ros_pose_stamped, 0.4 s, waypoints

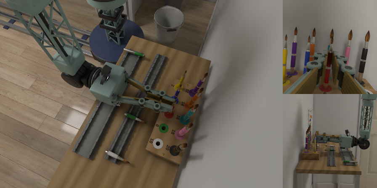R 687 599 930, 2 100 8, 100 -2 0, 10. Camera 882 595 1427, -36 -15 -92, -37 93 -1
pose: {position: {x: 0.6873, y: 0.5990, z: 0.9297}, orientation: {x: -0.484, y: -0.474, z: -0.526, w: 0.515}}
gripper: {position: 0.0102}

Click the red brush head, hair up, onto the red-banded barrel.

pose: {position: {x: 0.6873, y: 0.5992, z: 0.9331}, orientation: {x: -0.483, y: -0.474, z: -0.526, w: 0.515}}
gripper: {position: 0.0000}
